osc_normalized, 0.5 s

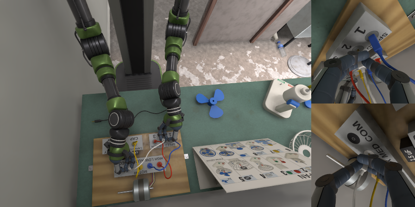R 754 -92 70, 59 16 -79, -69 60 -39, 0, tips 0 -9 144, 12 -1 144, -12 13 147. L 653 91 69, 56 -30 -77, 76 55 34, 0, tips 0 6 142, 12 2 143, -12 -14 148. Base. Camera 718 -8 776, -33 10 -94, 13 99 6

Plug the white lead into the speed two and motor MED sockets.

[-0.002, -0.001, -0.049, 0.000, 0.000, 0.000, 1.00, 0.000, 0.000, 0.000, 0.000, 0.000, 0.000, 0.000, 0.000, 0.000, -0.004, 0.005, -0.053, 0.000, 0.000, 0.000, 1.00, 0.000, 0.000, 0.000, 0.000, 0.000, 0.000, 0.000, 0.000, 0.000, 0.000, 0.000, 0.000]
